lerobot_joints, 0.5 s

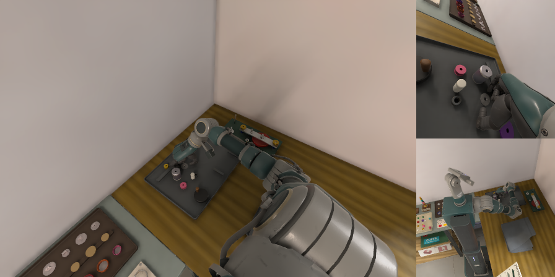R joints 12 42 -9 80 76 -72 -68, 493 -310 1, 2 -1 -100, 48 88 0, 24, tips 17 19 107, 16 74 107, 6 43 74, -10 41 66, -21 39 60. Torso joints 763. Base. Head -46 48. Camera 108 -61 682, 47 -48 -75, -72 -70 0
{"j1.pos": 11.9, "j2.pos": 42.1, "j3.pos": -8.7, "j4.pos": 80.4, "j5.pos": 76.2, "j6.pos": -71.6, "j7.pos": -67.7, "grip.pos": 25, "thumb_x.pos": 16.5, "thumb_y.pos": 19.4, "thumb_z.pos": 106.6, "index_x.pos": 16.5, "index_y.pos": 74.2, "index_z.pos": 107.4, "middle_x.pos": 6.3, "middle_y.pos": 43.4, "middle_z.pos": 74.1, "ring_x.pos": -10.1, "ring_y.pos": 40.6, "ring_z.pos": 65.7, "little_x.pos": -21.2, "little_y.pos": 39.0, "little_z.pos": 59.6, "t1.pos": 762.7, "forward.pos": 0.0, "left.pos": 0.0, "turn_left.pos": 0.0, "pan.pos": -45.7, "tilt.pos": 48.0}

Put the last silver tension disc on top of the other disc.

{"j1.pos": 12.1, "j2.pos": 41.7, "j3.pos": -8.9, "j4.pos": 79.3, "j5.pos": 76.1, "j6.pos": -71.3, "j7.pos": -68.5, "grip.pos": 26, "thumb_x.pos": 16.6, "thumb_y.pos": 19.7, "thumb_z.pos": 105.8, "index_x.pos": 16.1, "index_y.pos": 74.3, "index_z.pos": 108.3, "middle_x.pos": 6.4, "middle_y.pos": 43.5, "middle_z.pos": 73.7, "ring_x.pos": -10.1, "ring_y.pos": 40.7, "ring_z.pos": 65.7, "little_x.pos": -20.9, "little_y.pos": 38.9, "little_z.pos": 59.6, "t1.pos": 762.5, "forward.pos": 0.1, "left.pos": -0.1, "turn_left.pos": 0.0, "pan.pos": -45.7, "tilt.pos": 48.0}
